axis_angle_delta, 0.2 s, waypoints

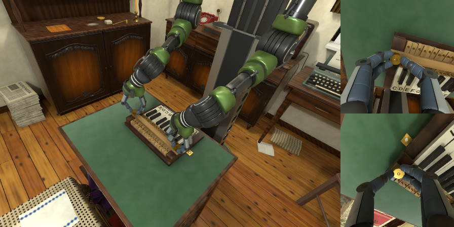R 501 -145 853, 0 0 -100, -71 70 0, 14, tips 0 -15 145, 12 15 146, -12 17 147. L 501 124 852, 1 -1 -100, 15 -99 1, 13, tips 0 14 144, 12 -17 146, -12 -15 146. Base. Camera 869 365 1397, -58 -47 -66, -70 71 11

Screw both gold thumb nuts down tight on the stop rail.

right position: -0.1 -0.1 0.1; rotation: -0.01 0.01 -1.00 32.0; gripper: 0.0; thumb: 0.0 2.6 -1.4; index: 0.0 -2.0 -0.9; middle: 0.0 -2.5 -1.1
left position: -0.2 0.0 0.1; rotation: 0.00 0.00 -1.00 34.0; gripper: 0.0; thumb: 0.0 -2.5 -1.4; index: 0.0 2.1 -0.9; middle: 0.0 2.1 -0.9
base: 0.0 0.0 0.0
